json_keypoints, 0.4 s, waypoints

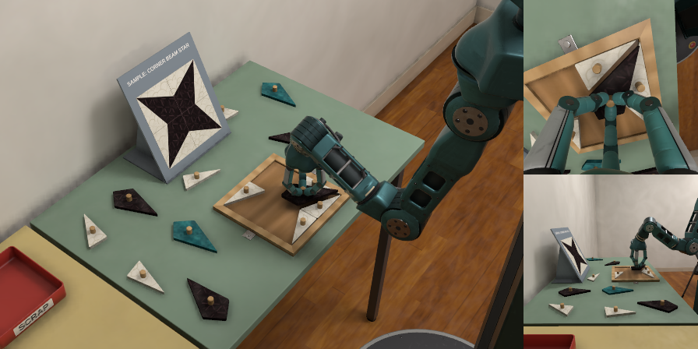R 421 -133 45, 0 0 -100, -33 94 0, 7, tips 0 -12 151, 10 6 150, -10 6 150. Base. Camera 134 1075 1290, 22 -68 -69, -95 -31 0
{"arm": {"points": [421.4, -133.3, 165.3, 425.8, -145.7, 45.2, 416.8, -120.5, 45.3], "thumb": [0.0, -12.4, 150.7], "index": [9.8, 5.7, 150.4], "middle": [-9.8, 5.6, 150.4]}, "base": [0.0, 0.0, 0.000]}

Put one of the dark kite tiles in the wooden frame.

{"arm": {"points": [420.2, -133.7, 159.5, 423.8, -142.9, 39.5, 417.0, -124.1, 39.5], "thumb": [0.0, 4.6, 140.8], "index": [-10.2, -6.3, 136.2], "middle": [10.2, -6.4, 136.4]}}
